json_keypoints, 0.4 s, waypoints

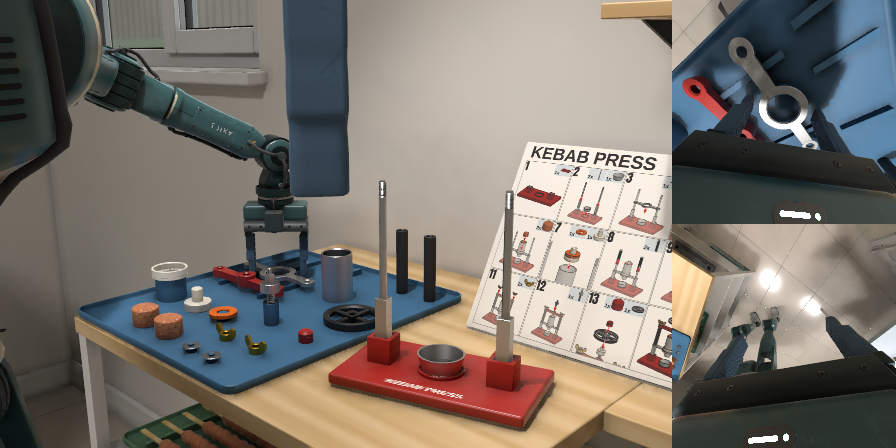R 378 -325 382, 0 0 -100, 0 -100 0, 110. L 304 650 27, -1 0 -100, 100 -6 -1, 80. Base. Camera 376 -652 425, 3 97 -24, 100 -3 -2
{"right": {"points": [377.6, -324.8, 502.1, 377.7, -259.9, 382.1, 377.5, -389.9, 382.1]}, "left": {"points": [305.1, 649.9, 147.3, 354.3, 646.6, 26.9, 254.1, 652.9, 27.6]}, "base": [0.0, 0.0, 0.000]}

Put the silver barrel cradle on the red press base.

{"right": {"points": [377.6, -325.1, 502.4, 377.8, -260.1, 382.3, 377.6, -390.1, 382.4]}, "left": {"points": [304.7, 649.4, 142.8, 354.3, 646.7, 22.5, 254.1, 652.7, 23.0]}}
